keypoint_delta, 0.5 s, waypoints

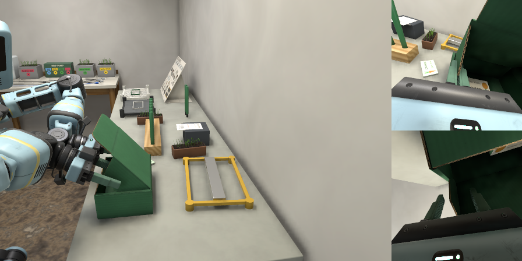R -216 402 692, 87 47 14, -14 -4 99, 62. L -250 422 898, 96 24 17, 18 -2 -98, 2. Base. Camera 1307, 0 36 93, 100 0 0

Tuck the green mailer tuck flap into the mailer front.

R451447474503499511488512508 L501501499498501506500500497 B500500500
